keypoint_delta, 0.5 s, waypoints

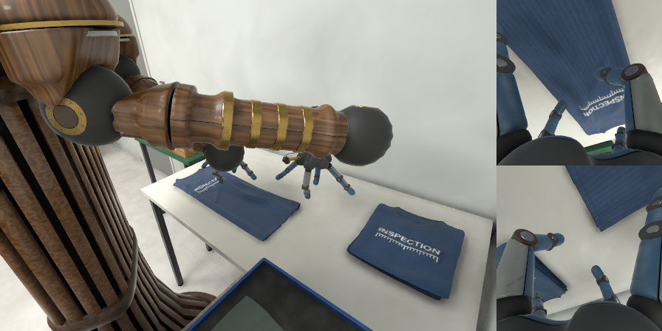R 208 550 819, 0 100 -1, 50 1 87, 84, tips 0 -52 179, 144 0 159, 0 52 179, -146 0 157. L -146 580 1023, 0 100 0, -50 0 -87, 85, tips 0 52 179, 146 0 158, 0 -52 179, -146 0 158. Base. Camera 694, -4 47 88, 100 8 0

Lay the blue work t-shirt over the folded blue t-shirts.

R365512649526501487476499517t500500500i503500498m500499500r500500500 L445522446529501492471501506t500500500i500500500m500500500r500500500 B500500500
